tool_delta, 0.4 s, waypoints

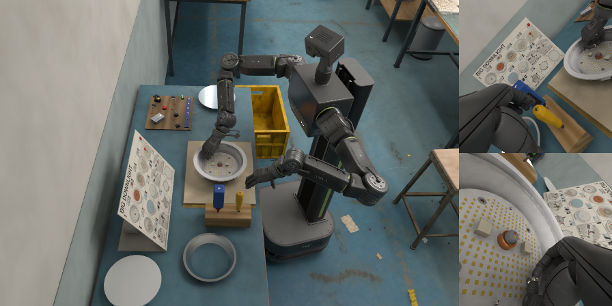R -24 1369 1226, -20 98 5, -48 -6 -87, 1, tips 14 28 90, 16 47 92, 5 37 59, -9 34 53, -18 33 48. L 179 1173 920, 0 100 0, 99 0 -15, 81, tips 13 10 103, 18 -89 104, 3 -90 105, -11 -90 102, -24 -88 86. Base. Camera 1410, 4 74 68, 100 -5 0

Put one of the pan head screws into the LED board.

R500499502500500501499t500502499i500498499m500500500r500499501l500500500 L500499500500500498500 B501500501
